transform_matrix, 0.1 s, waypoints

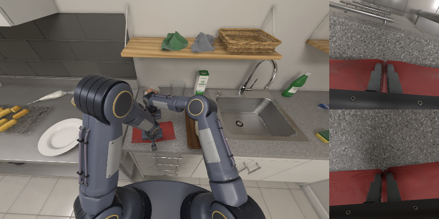R 522 107 14, -7 -1 -100, 16 -99 0, 9. L 409 93 15, 20 3 -98, -16 99 0, 10. Base. Head 3 48. Camera 51 4 693, 67 3 -74, 5 -100 0
right matrix: 0.984 0.164 -0.071 0.522 0.163 -0.987 -0.008 0.107 -0.071 -0.003 -0.997 0.014; gripper: 0.009
left matrix: -0.965 -0.162 0.205 0.409 -0.159 0.987 0.031 0.093 -0.207 -0.003 -0.978 0.015; gripper: 0.010
base: 0.000 0.000 0.000
head: 0.052 0.835

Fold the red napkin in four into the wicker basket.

right matrix: 0.984 0.164 -0.072 0.521 0.163 -0.986 -0.016 0.108 -0.074 0.004 -0.997 0.012; gripper: 0.003
left matrix: -0.965 -0.166 0.205 0.409 -0.162 0.986 0.034 0.093 -0.208 0.000 -0.978 0.012; gripper: 0.004
base: 0.000 -0.001 0.001
head: 0.044 0.820
